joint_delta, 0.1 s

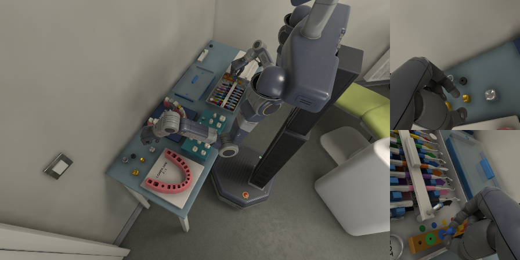R joints 33 -6 16 104 43 -96 -91, 327 -309 47, 10 0 -99, 70 71 7, 2, tips 15 35 124, 16 59 125, 6 44 68, -10 42 60, -21 41 54. L joints 45 24 -13 101 15 -88 -12, 475 415 174, 0 0 -100, -97 -26 0, 8, tips 15 -31 124, 15 -63 125, 6 -44 75, -10 -40 66, -21 -39 60. Torso joints 711. Base. Camera 72 751 1025, 25 -48 -84, -88 -47 0

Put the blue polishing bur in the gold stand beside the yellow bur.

R499498500496500505497501t500499500i500502500m500500500r500500499l500500500 L500500500500500500500501t500501501i499499500m500500500l500500500 B500500500
